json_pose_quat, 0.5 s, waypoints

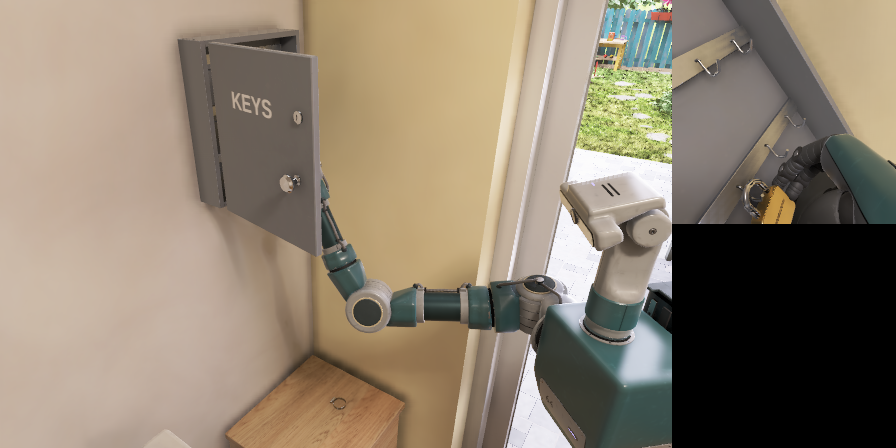R 601 -604 1359, 76 -57 -33, -59 -80 2, 35, tips 14 22 124, 24 72 125, 6 72 125, -10 43 56, -22 42 51. Camera 584 543 1761, -14 -88 -45, -99 15 0
{"arm": {"position": [0.601, -0.604, 1.359], "rotation": [0.190, 0.776, -0.248, 0.549], "gripper": 0.035, "thumb": [0.014, 0.022, 0.124], "index": [0.024, 0.072, 0.125], "middle": [0.006, 0.072, 0.125], "ring": [-0.010, 0.043, 0.056], "little": [-0.022, 0.042, 0.051]}}

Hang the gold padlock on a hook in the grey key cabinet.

{"arm": {"position": [0.602, -0.605, 1.347], "rotation": [0.190, 0.775, -0.247, 0.549], "gripper": 0.020, "thumb": [0.017, 0.044, 0.118], "index": [0.023, 0.062, 0.123], "middle": [0.006, 0.061, 0.122]}}
